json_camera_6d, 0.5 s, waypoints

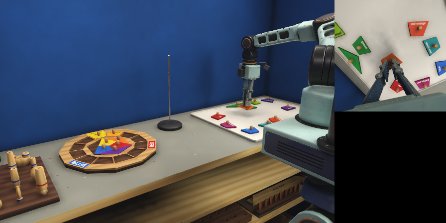R 388 -48 1383, 2 95 30, 27 29 -92, 11. Base. Camera 448, -2 -95 -30
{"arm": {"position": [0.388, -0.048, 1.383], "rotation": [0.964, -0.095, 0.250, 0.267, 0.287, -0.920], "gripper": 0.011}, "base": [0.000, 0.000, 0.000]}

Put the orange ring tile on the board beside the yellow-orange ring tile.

{"arm": {"position": [0.287, -0.037, 1.285], "rotation": [0.975, 0.052, -0.215, -0.221, 0.284, -0.933], "gripper": 0.000}, "base": [0.000, 0.000, 0.000]}
